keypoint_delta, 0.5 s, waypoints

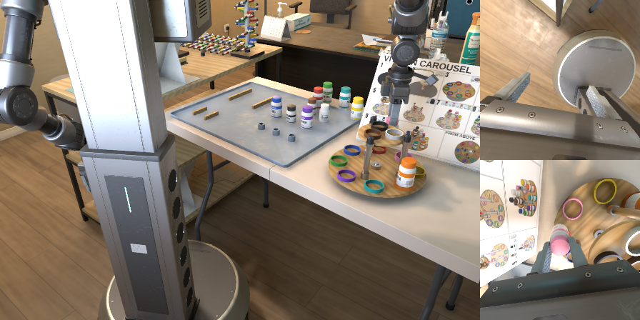R 439 516 1074, 0 100 0, -20 0 -98, 33. L -507 789 1140, 4 100 8, 95 -2 -30, 110. Base. Camera 1373, -2 51 86, 100 3 0

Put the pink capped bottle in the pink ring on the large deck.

R534510448497501495500501508 L500500500 B500500499
